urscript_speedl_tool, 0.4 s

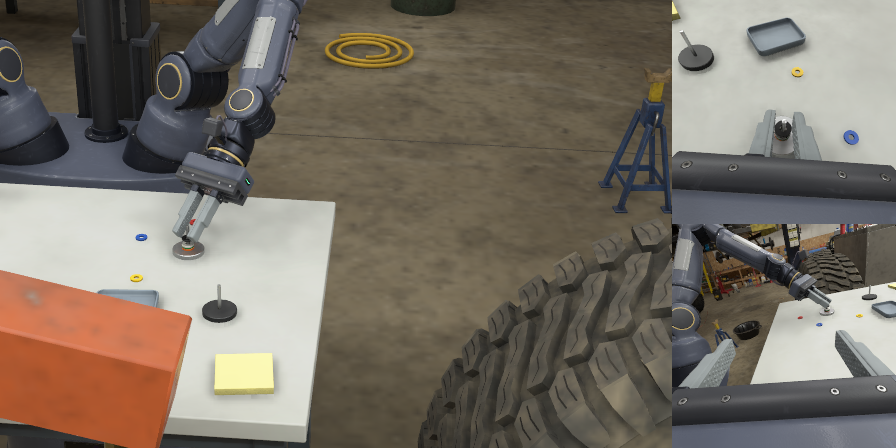R -576 734 1574, 100 7 5, 4 13 -99, 110. L -205 827 1461, -39 61 -69, -87 0 49, 18. Camera 866, 2 48 88, 100 -3 0

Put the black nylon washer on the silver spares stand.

speedl(in_tool([0.000, 0.000, 0.000, 0.00, 0.00, 0.00]), a=5) # right
rq_move(0) # right
speedl(in_tool([-0.007, 0.001, 0.007, 0.00, 0.00, 0.00]), a=5) # left
rq_move(187) # left
